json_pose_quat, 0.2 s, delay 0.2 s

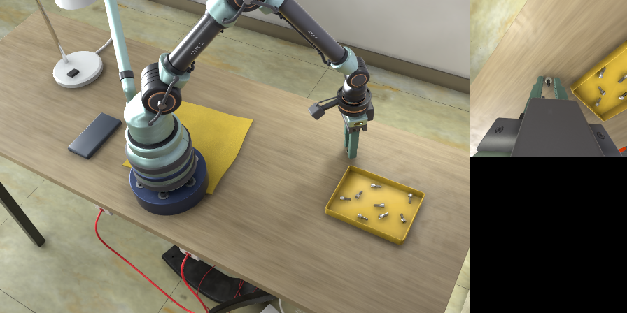R 416 -46 19, 2 0 -100, -10 -99 0, 22. Camera 76 -762 980, 7 63 -78, 97 -24 -11
{"arm": {"position": [0.416, -0.046, 0.019], "rotation": [0.001, 0.999, -0.051, 0.009], "gripper": 0.022}}

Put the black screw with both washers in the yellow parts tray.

{"arm": {"position": [0.411, -0.044, 0.028], "rotation": [0.010, 0.985, -0.051, 0.162]}}
